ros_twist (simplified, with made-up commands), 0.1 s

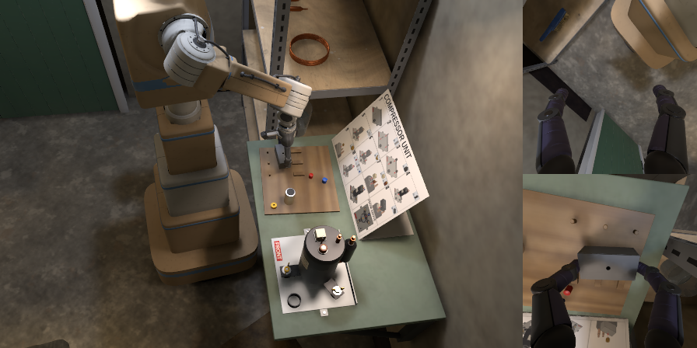R 322 -164 852, 0 0 -100, 6 100 0, 77, tips 0 -50 146, 0 45 146. L 40 356 726, 7 6 -100, -69 -72 -9, 126, tips 0 74 146, 0 -73 147. Base. Camera -41 -1059 2181, 17 52 -84, 97 -25 4

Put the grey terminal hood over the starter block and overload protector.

right_twist: {linear: {x: -0.008, y: -0.112, z: 0.127}, angular: {x: -0.01, y: 0.00, z: -0.04}}
right_gripper: {position: 0.063}
right_thumb: {thumb_x: 0.000, thumb_y: 0.000, thumb_z: 0.000}
right_index: {index_x: 0.000, index_y: 0.000, index_z: 0.000}
left_twist: {linear: {x: 0.000, y: 0.003, z: -0.001}, angular: {x: 0.00, y: 0.00, z: 0.00}}
left_gripper: {position: 0.126}
left_thumb: {thumb_x: 0.000, thumb_y: 0.000, thumb_z: 0.000}
left_index: {index_x: 0.000, index_y: 0.000, index_z: 0.000}
cmd_vel: {linear: {x: 0.000, y: 0.000}, angular: {z: 0.00}}
